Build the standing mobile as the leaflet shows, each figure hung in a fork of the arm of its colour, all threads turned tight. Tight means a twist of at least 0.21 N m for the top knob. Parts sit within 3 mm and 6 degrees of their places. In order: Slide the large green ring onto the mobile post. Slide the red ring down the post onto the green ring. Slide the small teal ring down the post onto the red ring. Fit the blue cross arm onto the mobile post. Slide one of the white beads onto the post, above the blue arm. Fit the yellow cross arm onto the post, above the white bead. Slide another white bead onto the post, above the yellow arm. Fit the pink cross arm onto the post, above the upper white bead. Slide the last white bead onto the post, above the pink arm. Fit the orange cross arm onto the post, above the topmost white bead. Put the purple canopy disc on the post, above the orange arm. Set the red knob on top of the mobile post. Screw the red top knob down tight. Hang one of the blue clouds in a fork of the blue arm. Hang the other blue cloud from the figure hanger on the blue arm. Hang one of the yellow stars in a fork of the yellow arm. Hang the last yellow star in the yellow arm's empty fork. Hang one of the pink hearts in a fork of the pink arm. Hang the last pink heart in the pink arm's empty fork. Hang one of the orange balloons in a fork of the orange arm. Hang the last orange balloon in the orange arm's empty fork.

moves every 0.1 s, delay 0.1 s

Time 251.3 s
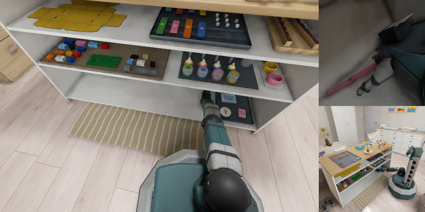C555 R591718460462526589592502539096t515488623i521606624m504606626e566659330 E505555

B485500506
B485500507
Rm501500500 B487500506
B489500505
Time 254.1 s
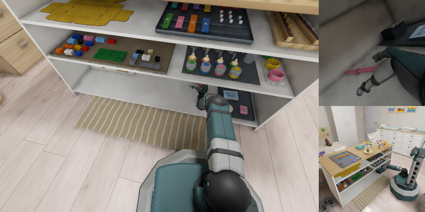C555 R578713450457525587590502544096t515488623i521606624m504606625e564632340 E505555

R500498500
hold
R500499500500500500500
hold
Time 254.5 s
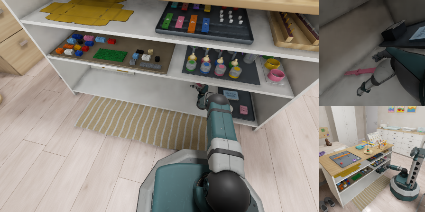C555 R578712450457525587590502544096t515488623i521606624m504606625e564630340 E505555

Ri499500500m500494501
Ri497500500m500467495
Ri495500500m501445473
Ri495500500m502448456
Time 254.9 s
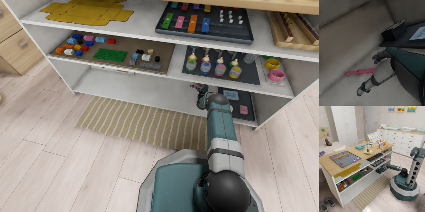C555 R578712450457525587590502544093t515488623i519606624m504585624e564630340 E505555

Rm501471460
hold
Rm501497492
Rm500499494
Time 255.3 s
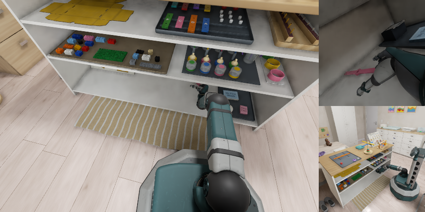C555 R578712450457525587590502544071t515488623i515604624m506544579e564630340 E505555

R500501501499500500500t500505501i500493501
R504502503497500499500t500511501i500487501
R509503504495501499500t500513501i500488500
R512503505494501498500t500513500
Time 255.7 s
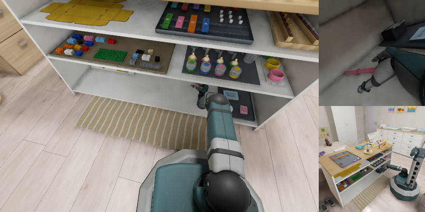C555 R579713451458528586590502544058t515496624i515593627m506543575e565630340 E505555

R512504506494501498500t500512500i500492499
R511505507494500498500t500512500i500488500
R511505506494500498500t500503500i500497500
R510506505495500499500t500505500i500496500m500500499
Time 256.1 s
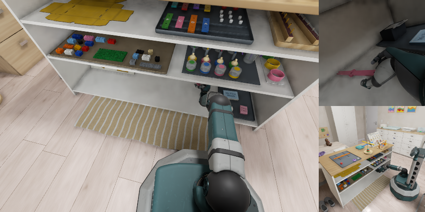C555 R584715454459536584590504543037t515510624i515582625m506543574e566631340 E505555

R508507503496500499500i500496500m500501500
R505508501
R503507501t500503500
R501508500500500500500t500504500
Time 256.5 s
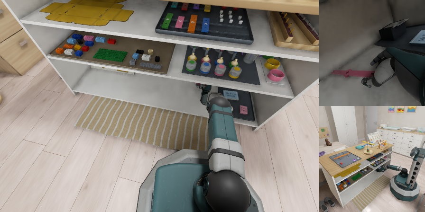C555 R586718455460541582591504542033t515513624i515578625m506544574e567634339 E505555

R501507500i500496500m500500499
R500506500i500499500m500499500
R500507499t500503500i500496500m500500499
Rt500501500i500501500m500500501
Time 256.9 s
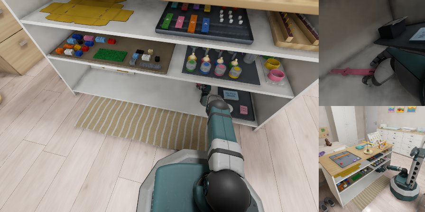C555 R587721455460541582591504542028t515517624i516576625m506543574e567638338 E505555

hold
Rt500499500
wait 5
R499500500
hold
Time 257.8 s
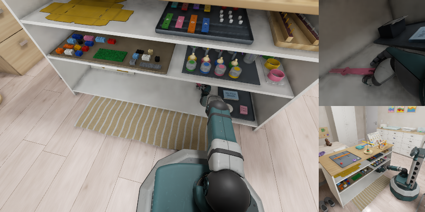C555 R587721454460541582591504542028t515517624i516576625m506544575e567639338 E505555

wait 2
Rt500505500i500495500
hold
Rt500505500
Rt500505500i500495500
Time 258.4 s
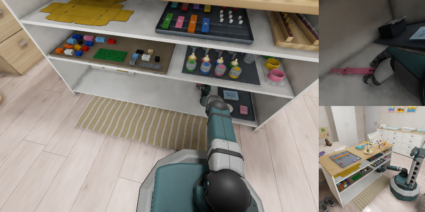C555 R586721454460541582591504542024t515520624i516573625m506544575e567639338 E505555

Ri500495500
Rt499504500i499495500
Rt499504500i499495500
Rt500505500i500495500
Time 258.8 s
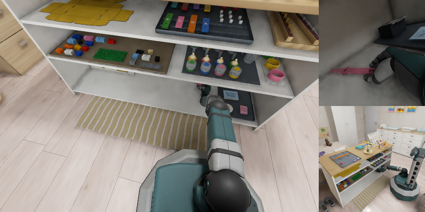C555 R586721454460541582591504542017t515524625i516568626m506544575e567639338 E505555

Rt500505500i500494500
Rt500505500i500494500
Rt500501500i500498500
Rt501504498i501495498m500500499
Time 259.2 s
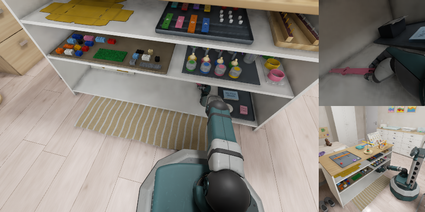C555 R586721455460541582591504542010t515529625i515563626m506544575e567639338 E505555

Rt501507498i501493498m500500497
hold
Rt501508498i501493498m500500497
Rt500508498m500500497
Rm500500497
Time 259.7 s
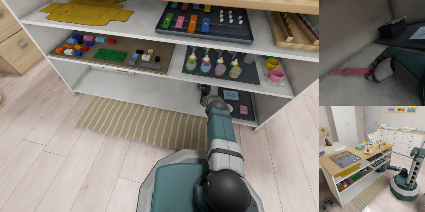C555 R586721454460541582591504542009t515529624i515562626m506544572e567639338 E505555

Rm500500497
hold
R500500497m500500497
R501499492
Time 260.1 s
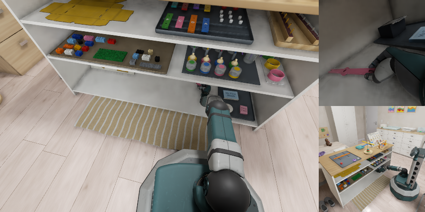C555 R586721454460541582591504542009t515529624i516562625m506544569e567639338 E505555

R498498485m500500497
R493498478
R488499473
R485499471500499500500
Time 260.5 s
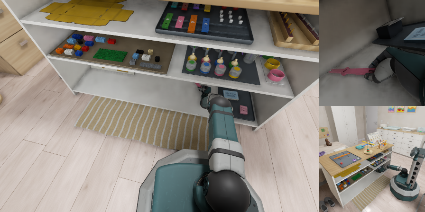C555 R586721449460541582591504542009t515529624i516562625m506544566e568632339 E505555

R483499471500498500500
R482500471
R481500471500498500500
R481500471500498500500
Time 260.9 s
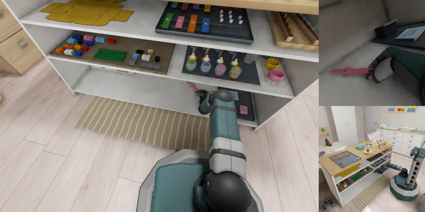C555 R580721437459541582590504543009t515529624i516562625m506544565e567623341 E505555

R481500473500498500500
R480500474500498501500
R479500475500498500500
R479500476500497500500
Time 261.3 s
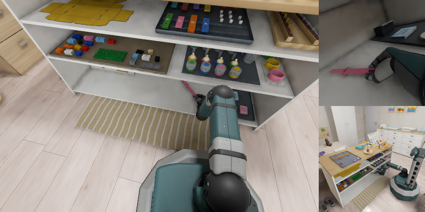C555 R572721425457541580589504546009t515529624i516562625m506544565e564617341 E505555

R480500477500497500500
R479500478500497500500
R479500479500497500500
R479500479500497500500
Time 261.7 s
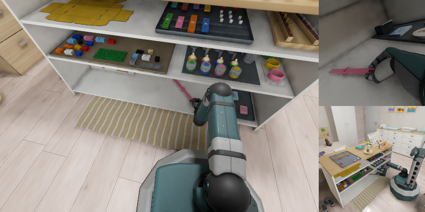C555 R564721415454541579587504549009t515529624i516562625m506544565e561614342 E505555

R479500480500497500500
R479501481500497500500
R480500482500497500500
R479500481500496500500
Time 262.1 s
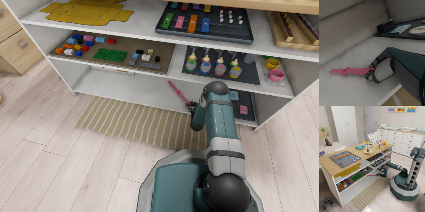C555 R556721407450541577585504553009t515529624i516562625m506544565e558613342 E505555

R479500481500496500500
R479501481500496501500
R479500481500496501500
R479500481500496500500
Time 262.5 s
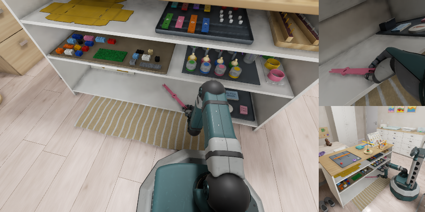C555 R548721399447541574582504557009t515529624i516562625m506544565e553612343 E505555

R479500481500496500500
R480501481500496500500
R480500483500496500500t502507499m500500499
R482500485500496500500
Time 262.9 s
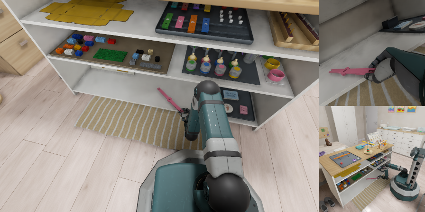C555 R540721391442541571579505561009t515529624i516562625m506544565e548613343 E505555

R487500489
hold
R497500499
R498500500500500500500
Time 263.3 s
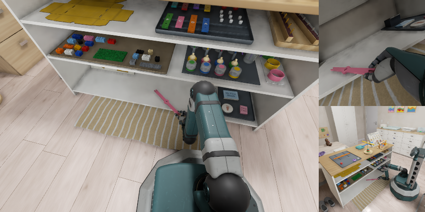C555 R535721386440541569576505564009t516529625i516562625m506544564e545613343 E505555

R499500500
Rt500507498 B497500501
B491500501
B487500500
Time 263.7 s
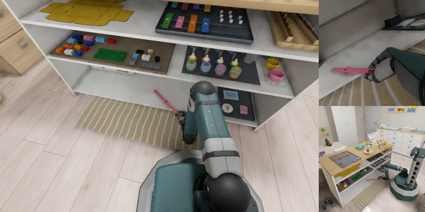C555 R535721386440541568576505565009t516529625i516562625m506544564e545613343 E505555

B490500500
hold
R500500500
hold
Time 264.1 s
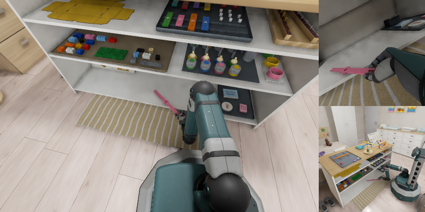C555 R535721386440541568576505564009t516529624i516562625m506544564e545613343 E505555

hold
R496500501500499500500
R492500502500498500500
R489500503500498500500
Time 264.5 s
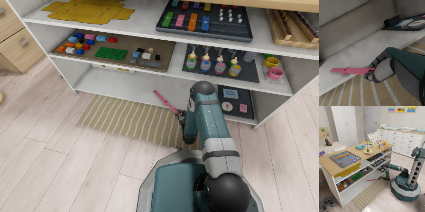C555 R534721386439541568576505565009t516529624i516562625m506544564e545613343 E505555

R489500504500497500500
R489500503
R490501503501498500500
R492503502501498500500t499507498
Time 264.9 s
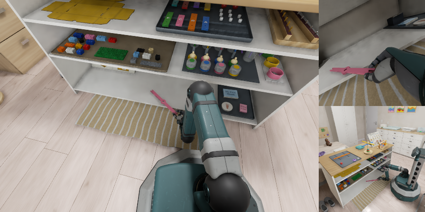C555 R530721387437541566574505567009t516529624i516562625m506544564e542613343 E505555

R495504501500499500500t499506499i500495499
Rt500502500i500498500
Rt501499500i500501500
Rt501497500i500503500
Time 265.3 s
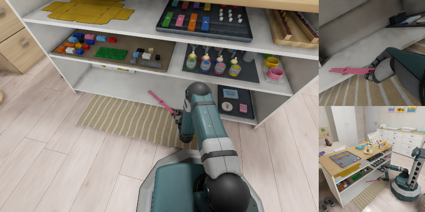C555 R528722388436541565573504568009t515529625i515562626m506544564e540614343 E505555

Rt501495500i500505500
Rt500484499i500517499m500499504
Rt500487500i500515500m500500504
Rt500491500i500510500m500500506
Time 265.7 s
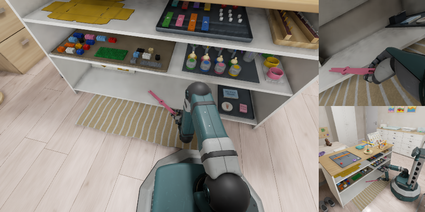C555 R528722388436541565573504568019t516523625i515569626m506544565e540614343 E505555

Rt500498500i500503500m500500506
Rm500500505
Rm500500504
Rm500500502
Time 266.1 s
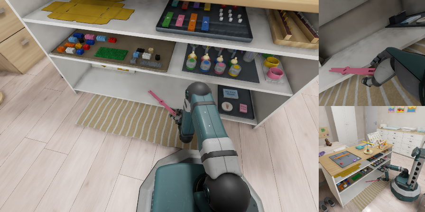C555 R528722388436541565573504568032t516514624i515579625m506544572e540614343 E505555

hold
hold
R500501499499501504500
R500501498498503508500
R501501497497505512500
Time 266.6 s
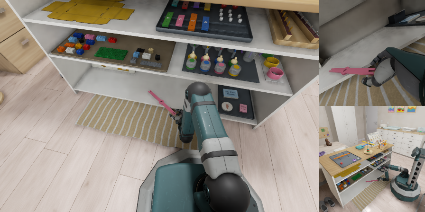C555 R528722388436539566573508568032t516514624i515579625m506543574e540615343 E505555

R501501497496506515500
R501501496495507516500
R501501496495507517500
R501501497495507517500
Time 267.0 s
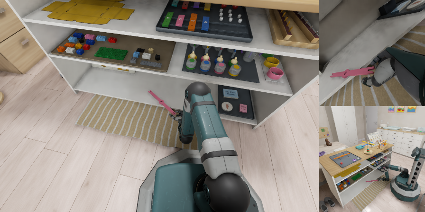C555 R528722386434529569575527560032t516514624i515579625m506543574e540614343 E505555

R501501497495507517500
R501500497495507516500
R500500497495507517500
R500500498495508517500
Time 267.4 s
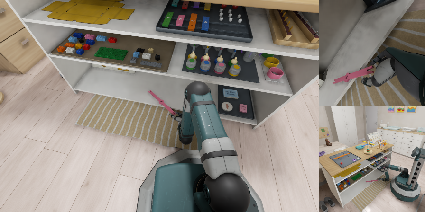C555 R529722385436519574572549550032t516514624i515579625m506543574e539614343 E505555

R500500498495508517500
R500500497495508516500
R500500497495508516500
R500500498495508516500
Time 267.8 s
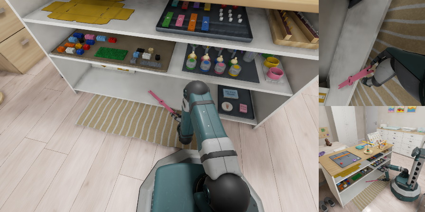C555 R529722384441509580563568538032t516514624i515579625m506543574e538612342 E505555

R500500498495508516500
R500499498494508516500
R499499498494509516500
R499499498495509516500
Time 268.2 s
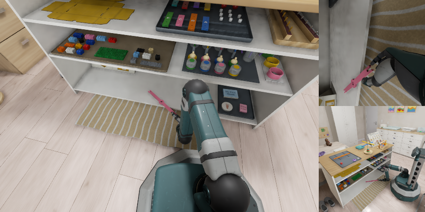C555 R529721384450503587549583526032t516514624i515579625m506543574e537610342 E505555

R499499498495509515500
R499499499494509515500
R499499499494509515500
R499499498494509515500
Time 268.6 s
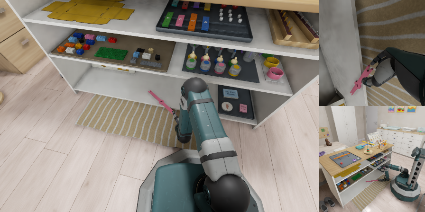C555 R529721383461500592532594513032t516514624i515579625m506543574e535607342 E505555

R499498498495509514500
R499498499496507511500
R499499500497505507500
R500500500498503504500
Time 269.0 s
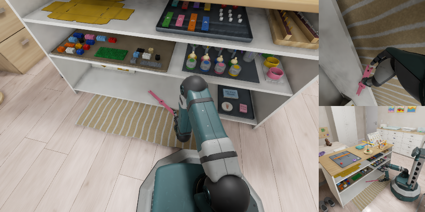C555 R529721383472500596516599504032t516514624i515579625m506543574e534604341 E505555

R500500500
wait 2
Rt500499500i500501500m500500501
Rt499494501i501508501m499501511
Rt499485501i503515501m498512532
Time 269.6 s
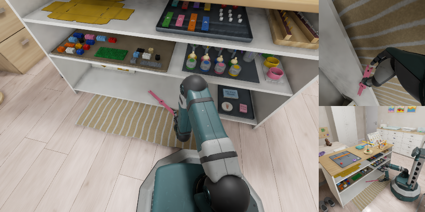C555 R529721383474501597513599503033t516514624i515580625m506543575e534604341 E505555

Rt500478499i505523499m498541547
Rt500480498i505516499m499554539
Ri503511498m500546519
Rm500528503
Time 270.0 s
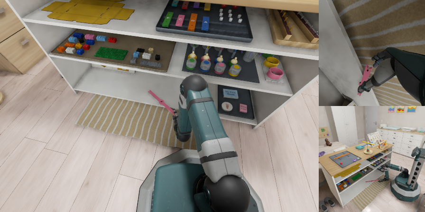C555 R529721383474501597514599503089t515491624i520603625m504586625e534604341 E505555

Rm500514499
Rm500507499
Rt500506502i500497501m500497500
R498500502t500516501i500488501m500488500
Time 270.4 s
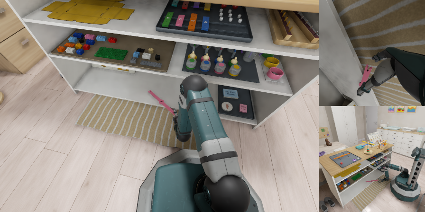C555 R529721383474501597514599503096t515488623i521604625m504606625e534604341 E505555

R497500505
R496501508500499500500i500490500m500489500
R495501508t500509499i500492499m500488500
R495501507t500513500i500491500m500488500
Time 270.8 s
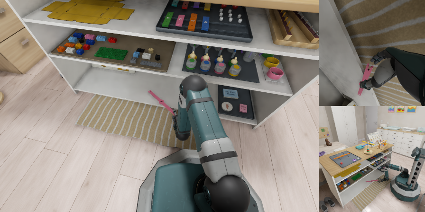C555 R528721385473501596514599503072t515504624i521591626m504592626e533604341 E505555

R495500507t500507500i500490500m500488500
R495501507t500505500i500490500m500495500
R495501507500500500500t500503500i500496500m500495500
R496501507500500500500i500496500
